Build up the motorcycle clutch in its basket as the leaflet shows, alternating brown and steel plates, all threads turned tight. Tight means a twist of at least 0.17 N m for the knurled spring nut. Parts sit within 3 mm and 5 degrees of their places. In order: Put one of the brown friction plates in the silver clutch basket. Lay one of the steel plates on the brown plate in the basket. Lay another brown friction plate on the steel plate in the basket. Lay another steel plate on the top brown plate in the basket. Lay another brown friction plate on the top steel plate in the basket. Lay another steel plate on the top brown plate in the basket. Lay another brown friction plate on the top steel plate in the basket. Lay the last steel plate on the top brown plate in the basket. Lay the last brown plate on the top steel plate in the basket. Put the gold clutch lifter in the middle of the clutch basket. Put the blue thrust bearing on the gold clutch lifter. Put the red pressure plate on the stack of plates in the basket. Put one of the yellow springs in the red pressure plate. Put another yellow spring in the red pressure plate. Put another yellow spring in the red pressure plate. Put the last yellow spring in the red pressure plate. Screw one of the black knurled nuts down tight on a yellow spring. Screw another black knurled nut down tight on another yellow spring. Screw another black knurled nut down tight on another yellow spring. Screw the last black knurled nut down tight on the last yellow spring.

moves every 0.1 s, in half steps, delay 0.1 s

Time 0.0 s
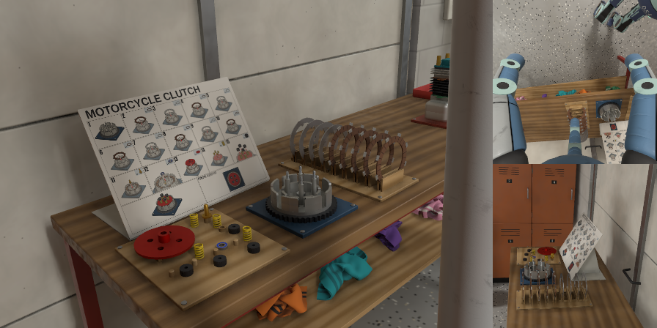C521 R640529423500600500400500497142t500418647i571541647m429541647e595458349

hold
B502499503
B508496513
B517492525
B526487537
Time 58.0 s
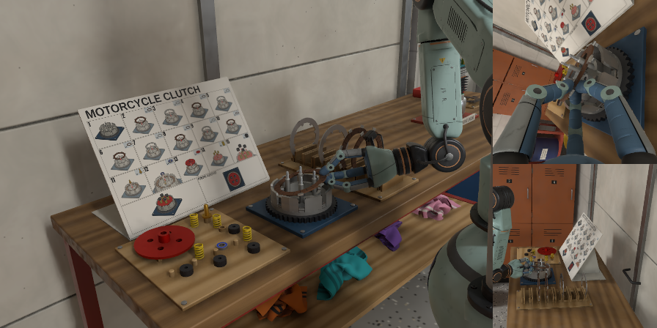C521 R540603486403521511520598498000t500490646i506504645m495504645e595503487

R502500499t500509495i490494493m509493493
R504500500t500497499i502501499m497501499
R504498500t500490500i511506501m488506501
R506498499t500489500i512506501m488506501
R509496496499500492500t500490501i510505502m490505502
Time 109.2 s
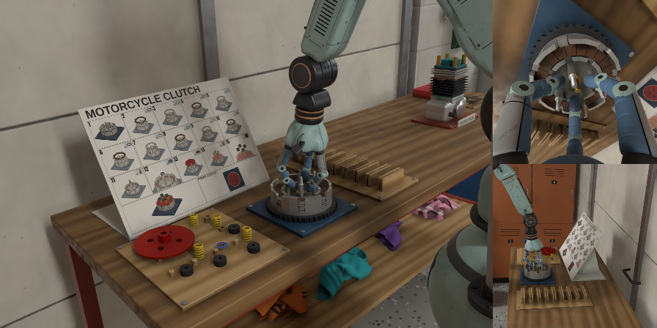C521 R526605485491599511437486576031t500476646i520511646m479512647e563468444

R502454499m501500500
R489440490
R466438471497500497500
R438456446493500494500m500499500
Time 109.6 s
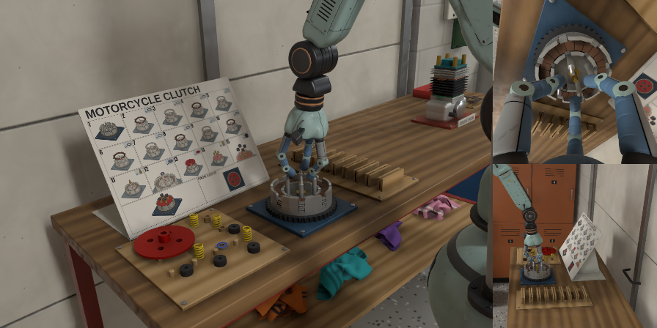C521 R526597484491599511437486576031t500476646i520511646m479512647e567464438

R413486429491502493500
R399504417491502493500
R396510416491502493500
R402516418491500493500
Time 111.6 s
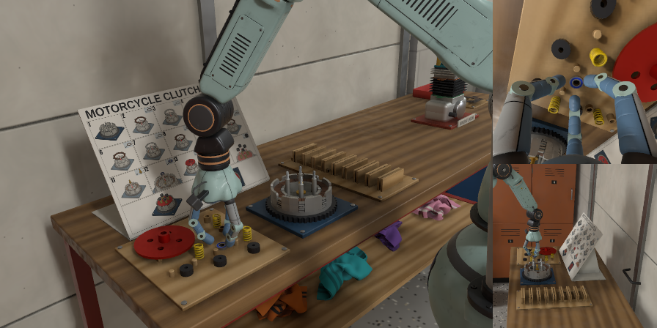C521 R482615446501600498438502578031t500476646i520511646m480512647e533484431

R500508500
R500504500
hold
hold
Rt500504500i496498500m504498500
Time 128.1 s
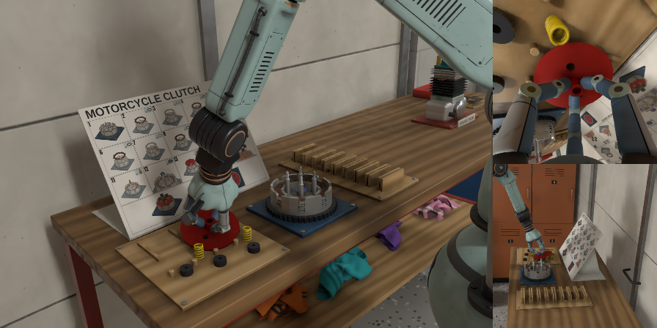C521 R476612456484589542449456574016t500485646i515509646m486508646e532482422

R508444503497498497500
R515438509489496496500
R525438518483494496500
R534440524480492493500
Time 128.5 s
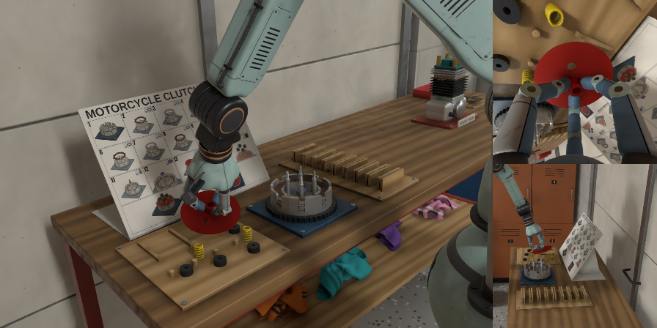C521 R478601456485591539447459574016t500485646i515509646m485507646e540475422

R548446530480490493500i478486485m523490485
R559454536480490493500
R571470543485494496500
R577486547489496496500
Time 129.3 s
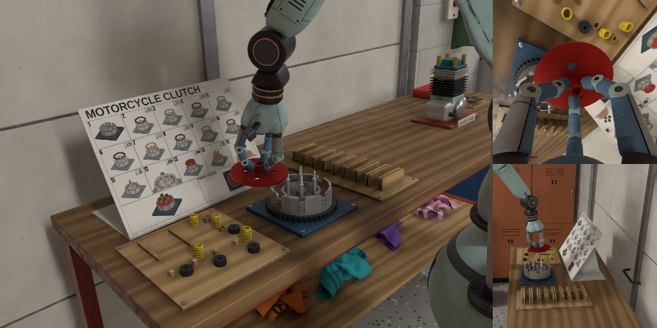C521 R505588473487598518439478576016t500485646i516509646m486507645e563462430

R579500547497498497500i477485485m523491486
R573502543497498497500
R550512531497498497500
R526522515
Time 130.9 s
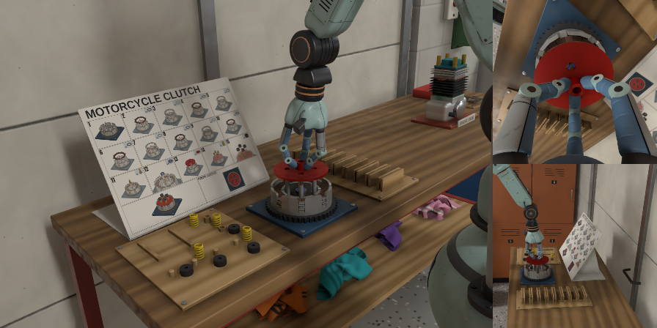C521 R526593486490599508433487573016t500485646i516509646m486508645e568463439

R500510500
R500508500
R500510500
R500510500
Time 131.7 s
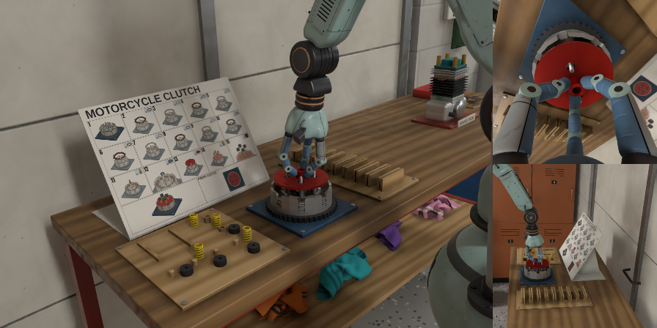C521 R526598486490599508433487573016t500485646i516509646m486508645e566466441

R500510500
R499510498
R500510500
R500510500500498500500
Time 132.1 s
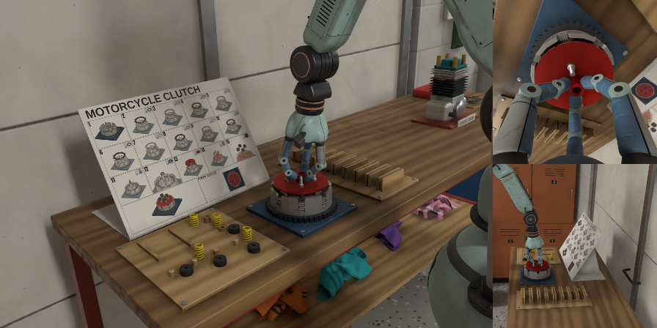C521 R526600486490599508433487573016t500485646i516508646m486508646e565467443

R500510500
R500510500
R500508500
R500506500
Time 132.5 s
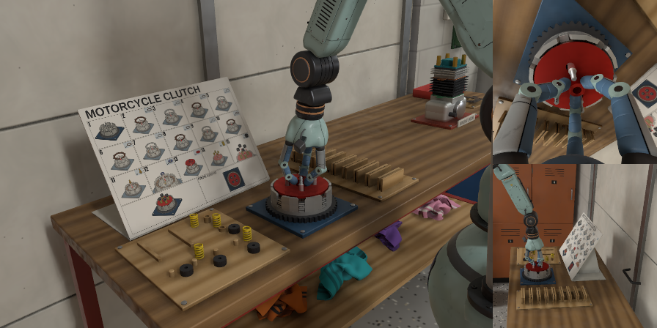C521 R526603486490599508432487573016t500485646i516508646m487508646e564468444

R498504501
Rt501517491i476487484
hold
R500500500
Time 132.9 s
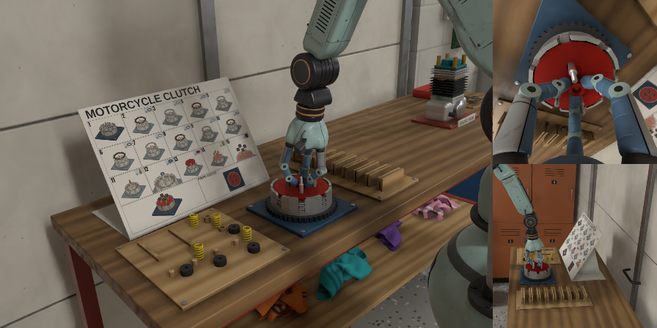C521 R526604486490599509433487573016t500485646i516508646m487508645e563468444

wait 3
Rt501514493i479488487m519492490
Rt500506497i491495495m508497496
Rt500499500i501500500m499500500
Rt500497500i502501500m498502500
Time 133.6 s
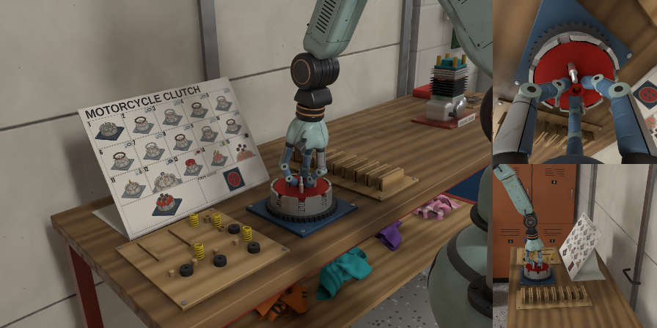C521 R526604486490599509433487573017t500485646i516509646m486508646e564468444

Rt500496500i503502500m496503500
Rt500487500i510506500m489508500
Ri510507500m487509501
Ri506504500m487510501
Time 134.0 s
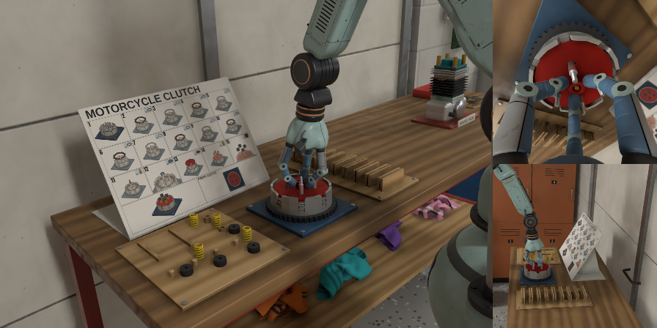C521 R526604486490599508432487573026t500479646i521511647m483508645e564468444

Ri501501500m490508501
Ri499500500m494507500
hold
Ri499501500m500503500
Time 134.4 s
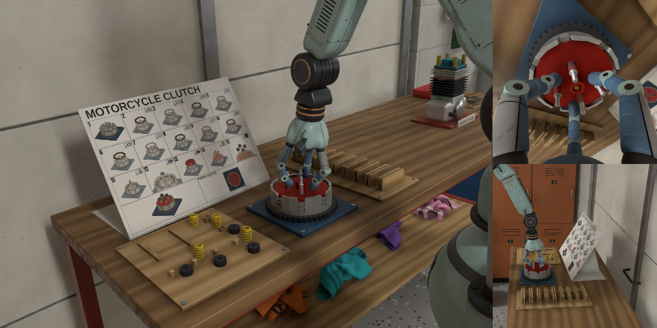C521 R526604486490599508432487573048t500470646i527514647m469517646e564468444

R500498500m502501501
R501494497m504499501
R501488497m505498500
R501472497i499501500m506497500
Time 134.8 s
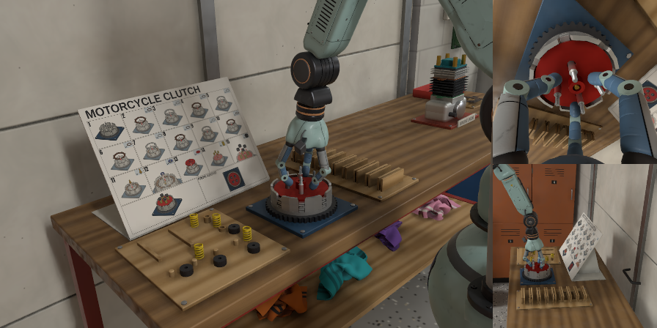C521 R526603486490599508432487573049t500470646i526515647m468519647e564468444

R499450498502500499500m507497499
R495432493501502497500
R485424485500504496500i500499500m502498500
R458448459495510493500m500499500
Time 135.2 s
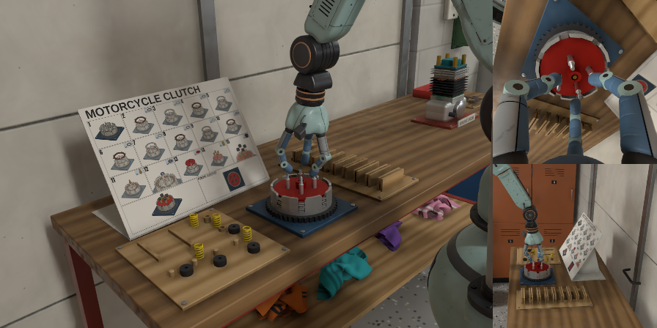C521 R526593485490599509433487573044t500470646i526516647m474516647e568463438

R429486431491516493500
R412508416490520491500
R412516416491520493500
R422530425491518495500
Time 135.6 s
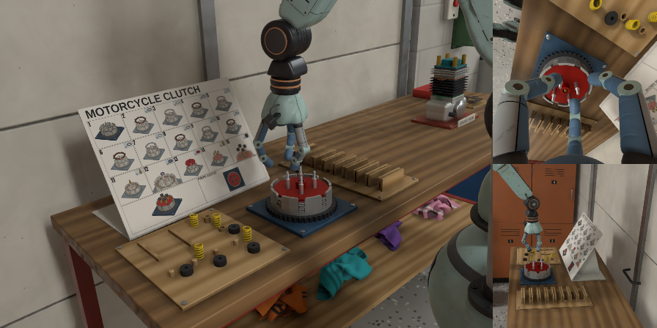C521 R513587472497600505440494580043t500470646i526515647m474515647e564462432

R436548436492514497500
R451562452495510498500
R463570464498508501500
R474566474
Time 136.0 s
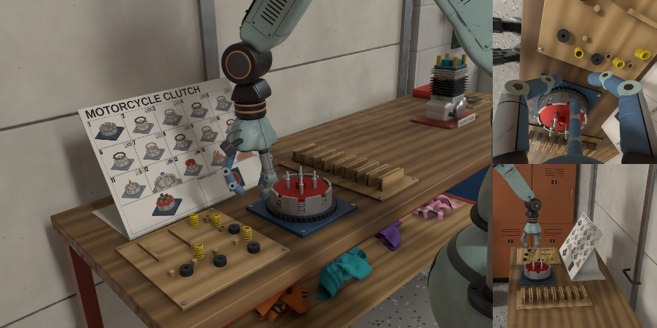C521 R498597457501600500450500586043t500470646i526515646m474515647e551469431

R481552482499502503500
R491530489
R498510494500502500500
R500500500
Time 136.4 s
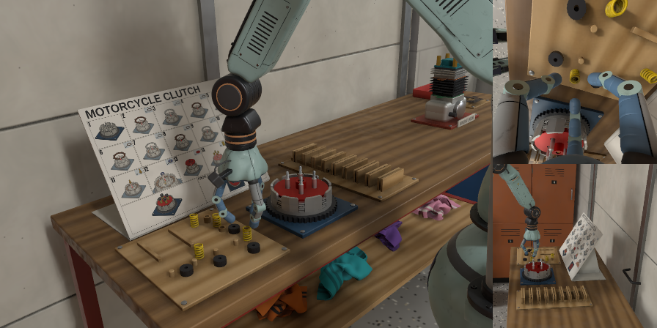C521 R494608453500600500452500588043t500470646i526515646m474515647e543476432

hold
hold
hold
R500516500t500508500i492495500m508495500
R500530500t500511500i490494500m510494500
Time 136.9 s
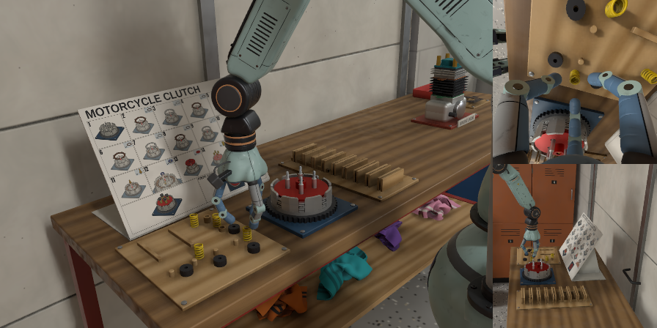C521 R494608453500600500452500588043t500470646i526515646m474515647e543476432

R500530500t500511501i490494500m511494500
R502524499499500503500t500511501i490494500m510494500
R502514499t500502499i496498498m504497498
R500506500t500506497i491495496m509495496
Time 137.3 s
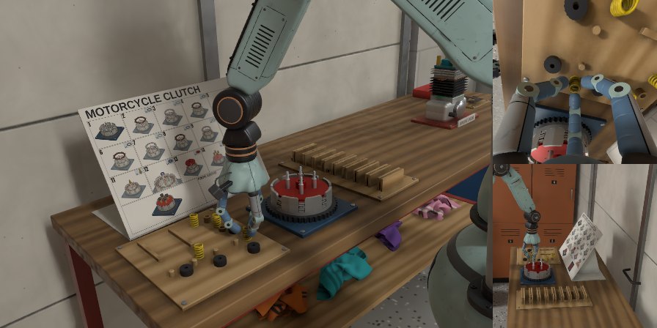C521 R494614453500600500453500588019t500483647i515509647m485509647e540479434

Rt500508495i488493493m512493493
R500502500i489494495m511494495
hold
Rt500508497
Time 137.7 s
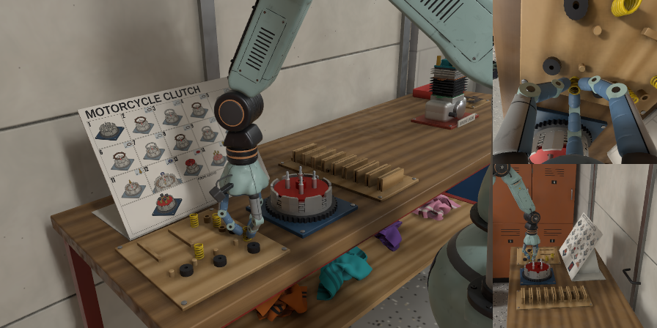C521 R494615453499600500453500588013t500485646i513507646m487506646e539479434

hold
Ri491494495
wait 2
R501476502
R502450504501500497500
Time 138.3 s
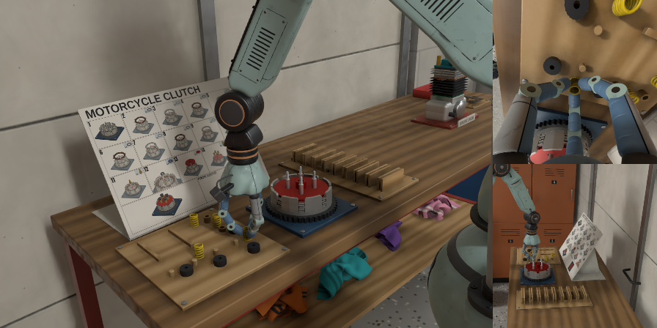C521 R494614453500600500452500588013t500485646i513507646m487507646e539479434

R511424515
R522412530500502500500
R533410547
R542420562499504498500
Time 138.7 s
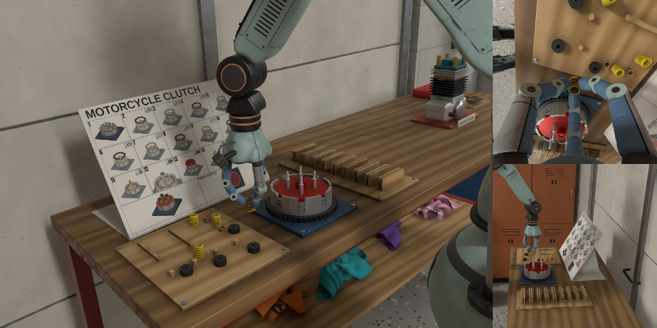C521 R496600456500600500453500588013t500485646i513507646m487507646e549471432

R553446577499506498500
R560470589
R564488592502504499500
R559496586502504499500
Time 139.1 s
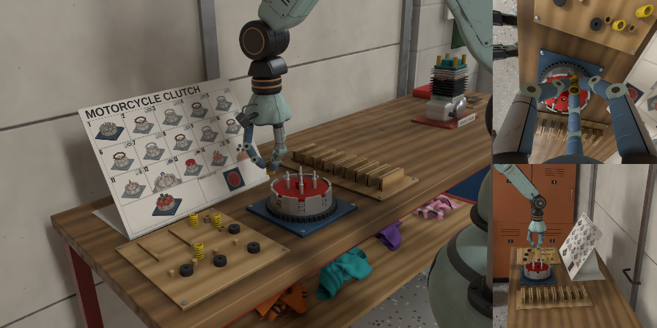C521 R509587475500600499456500590013t500485646i513507646m487507646e560465435

R542510562
R524520535i491493496m511496495
R510516513
hold
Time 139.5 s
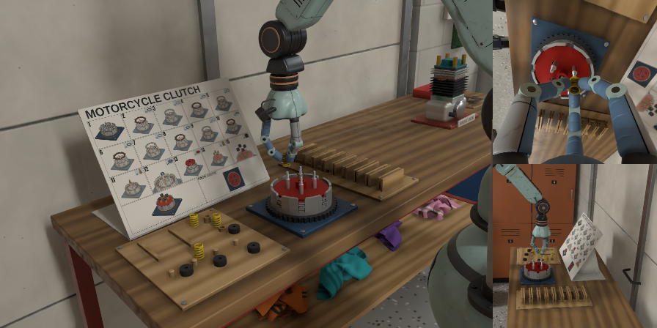C521 R517589487500600500457500590013t500485646i513507646m488507646e563467441

hold
R500500500500502500500i490493494m510495495
R498500501
hold
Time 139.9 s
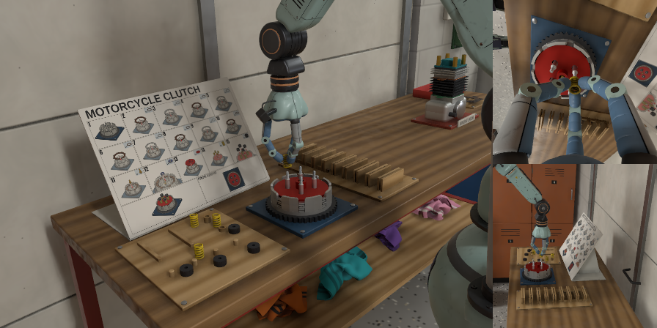C521 R518589487500600500458500591013t500485646i513506647m488507646e563467441

R500510500
R500522500
R500526500
R500524500
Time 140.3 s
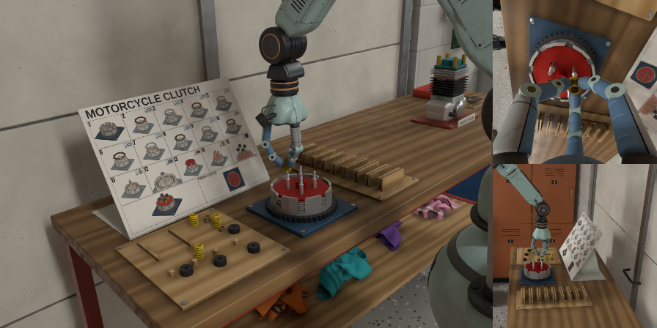C521 R517592487500600500458500591013t500485646i513506646m488507646e561468442

R500524500
R498526501
R500530500
R500530500
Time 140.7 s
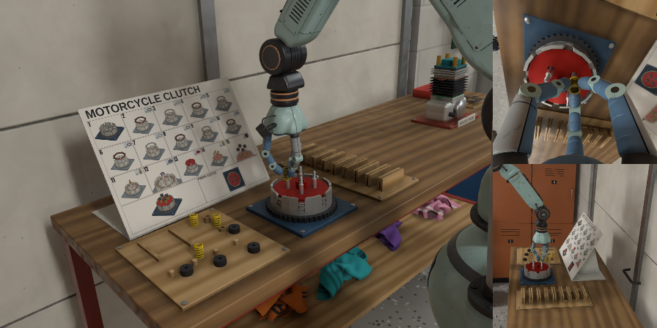C521 R517598487500600500458500591013t500485646i513506646m488507646e559470444

R500518500
R500506500
Rt500507497m509494495
hold
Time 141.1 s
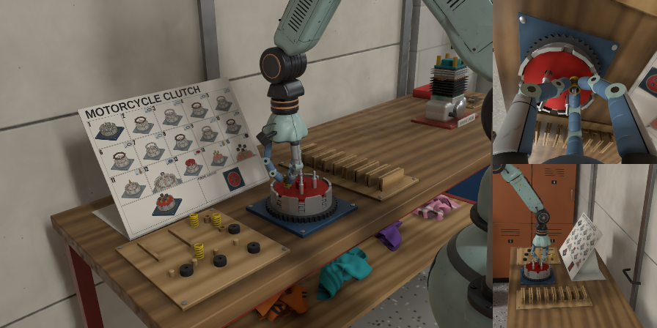C521 R517601487500600500458500591013t500485646i513506646m488507646e557472446

Rt500506498i492495496m507496497
Rt500502499i497498499m503499499
R500498500t500499500i501501500m500501500
R500494500t500497500i503502500m498502500
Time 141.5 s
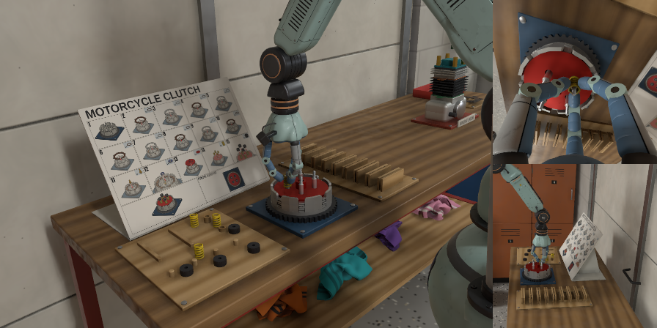C521 R517601487500600500458500591014t500484647i513507647m487507646e558472446

R500488500t500495500i505502500m496503500
R500468500t500486500i513508500m487508500
R497446497t500489500i511507500m488507500
R483436481m492505500
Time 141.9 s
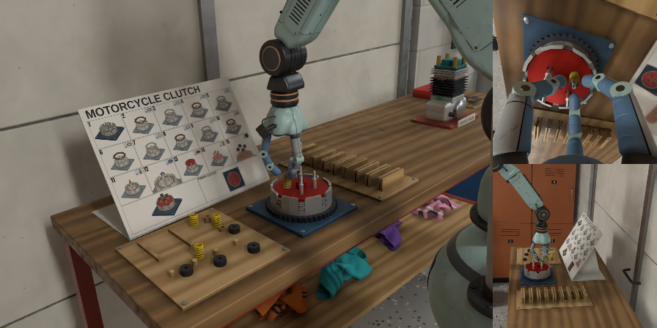C521 R517596487500600500458500591032t500474647i521511647m480511647e559471444

R464440461i503502500
R438468437500498500500m499501500
R416494416
R408508407499496498500
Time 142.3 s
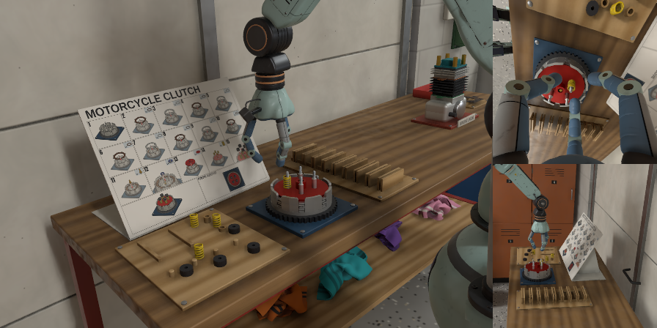C521 R507586476500600501457499590043t500470647i526514647m474515647e561466437

R408508407
R409508406498498501500
R413512409499496503500
R420528421
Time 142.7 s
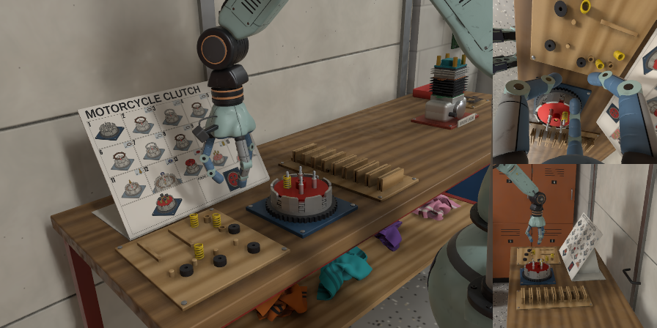C521 R487588456501600501455500589044t500470647i526514647m474515647e550469430

R432546433
R450562450498498501500
R465570465
R474566476
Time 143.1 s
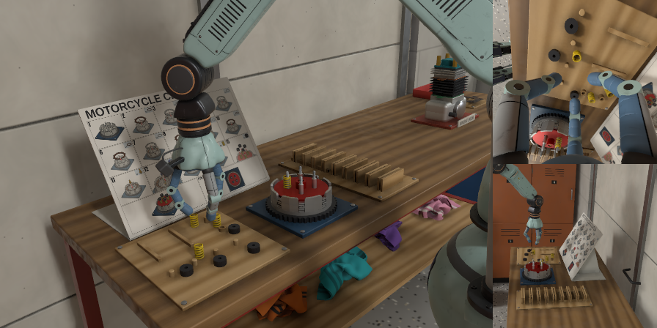C521 R474599442501600500453500588044t500470647i526514647m474515647e538477425

R481550482
R491528489
hold
hold
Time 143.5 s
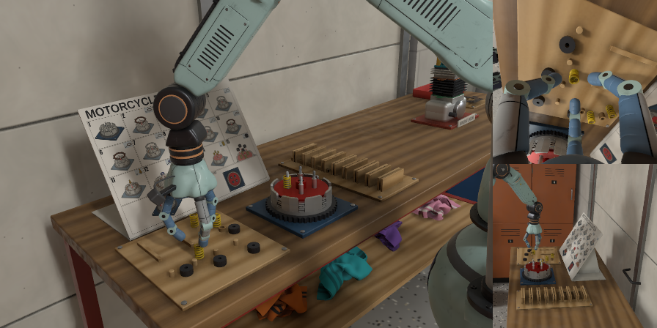C521 R471608439501600500453500588044t500470647i526514647m474515647e531484425

hold
R500514500500498500500t500506500i495497500m505497500
R502528499t500512500i489494500m510494500
R502530499t500512500m510494500
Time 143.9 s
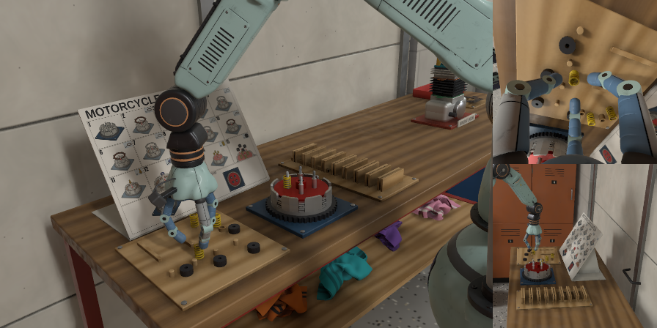C521 R471610439501600500453500588039t500473647i524513647m476514647e531484425

R502526499499500503500t500512500i489494500m511494500
R502516499t500502499i497498499m503498499
R502506499t500506498i492496497m507496497
Rt500502499i498499499m502499499
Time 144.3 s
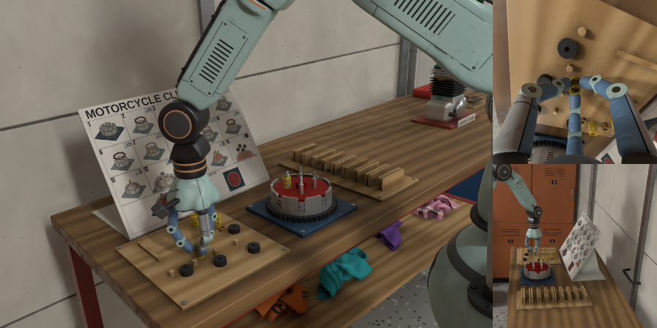C521 R471615438499600500452500588017t500484646i514508647m485508646e529487426

Rt500505499i494497498m506497498
Rt500507498i490495496m510495496
Rt500509496i488493494m512493494
hold
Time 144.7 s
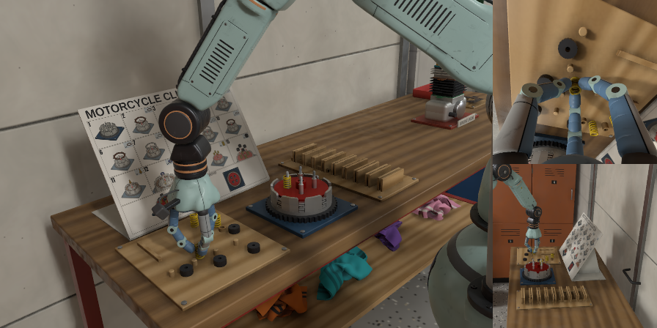C521 R471615438499600500452500588013t500486646i513507646m487508646e529487426

Ri489494494
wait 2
R501472502
R504440505502504499500
R520412515502514499500
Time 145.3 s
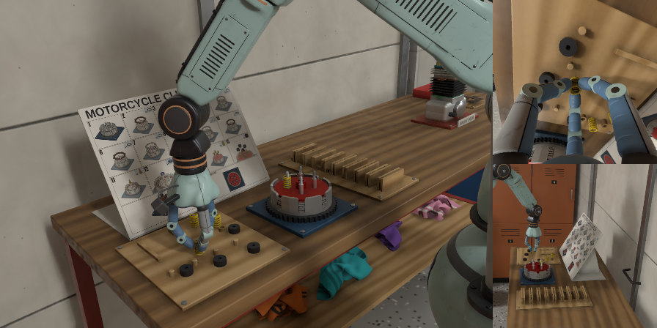C521 R471610439499600500453500588013t500486646i513507646m487508646e530486426

R539400529499526498500
R564406547499532498500
R581428561500532500500
R595460570500530500500
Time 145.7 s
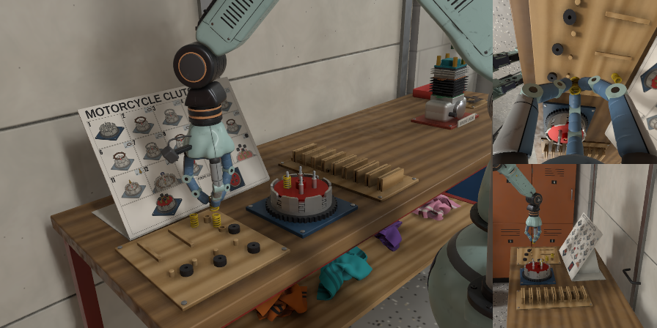C521 R479593445500600500468500595013t500486646i513507646m487508646e543473426

R605484577499528498500
R609496581499528498500
R607498582501526497500
R607498580501526497500
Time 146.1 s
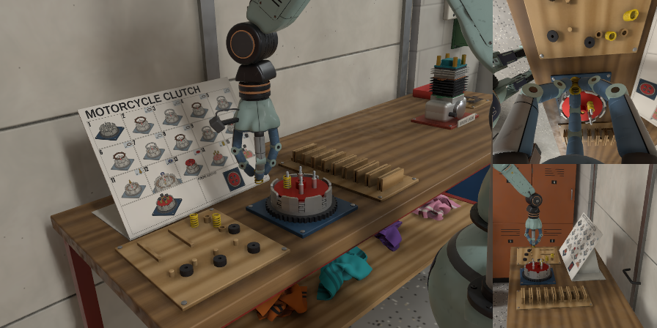C521 R505587464499600499492500600013t500486646i513507646m487508646e558465430

R597500574502524499500
R571512554502516499500
R542520532501510497500
R517516514
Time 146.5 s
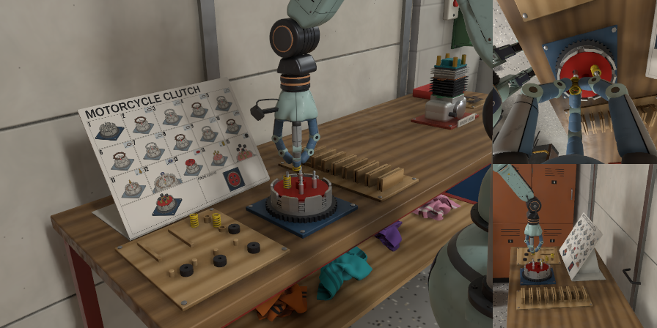C521 R523588477499600500507500600013t500486646i513507646m487508646e567462435

hold
hold
hold
R500512500
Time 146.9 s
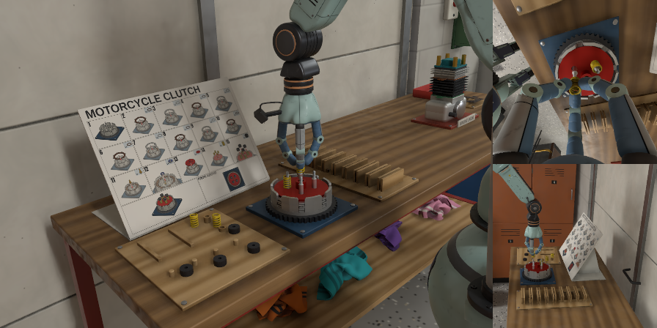C521 R524589479500600500508500600013t500486646i513507646m487508646e567463436

R502522499
R500524500
R500524500
R500526500
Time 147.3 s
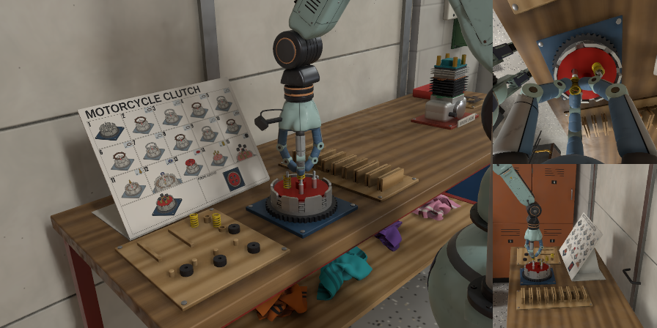C521 R524594479500600500508500600013t500486646i513507646m487508646e565464438

R500528500
R500528500
R500528500
R500518500
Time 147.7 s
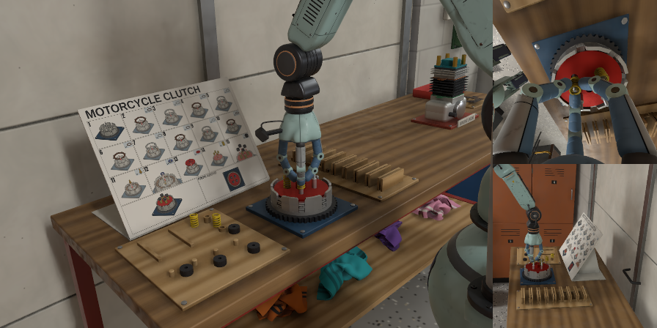C521 R524600478501600500508500600013t500486646i513507646m487508646e562467441

hold
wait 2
Rt500504498i494497497m505497497
R500498500t500501500i499500500m501500500
R500494500t500498500i502501500m498501500
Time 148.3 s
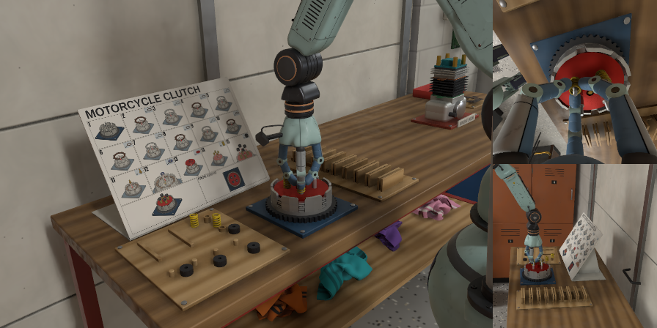C521 R524601478500600500508500600013t500486646i513507646m487508646e561468442

R500488500t500496500i504502500m497502500
R500468500t500489500i509505500m491505500
R493450499500504500500t500485500i512507500m487507500
R457452492500518500500t500489500m491505500
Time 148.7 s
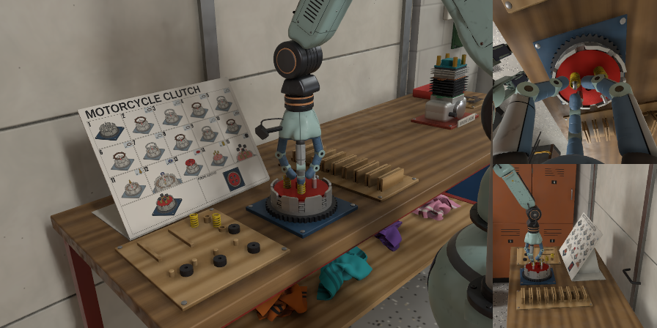C521 R524596479500600500509500600027t500479647i519510647m481511646e563466440

R416466488500532500500i505503500
R389488485500542500500
R375502482500550500500
R371508479500552500500
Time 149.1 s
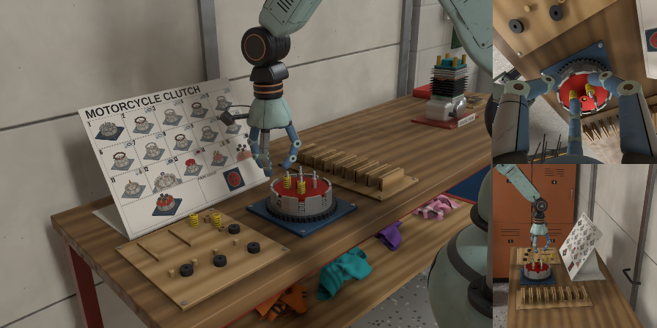C521 R509590476501600500529500596043t500470646i526515647m475515646e558467437

R374510480501550502500
R383520481501548502500
R393532483499544503500
R416550488499536503500
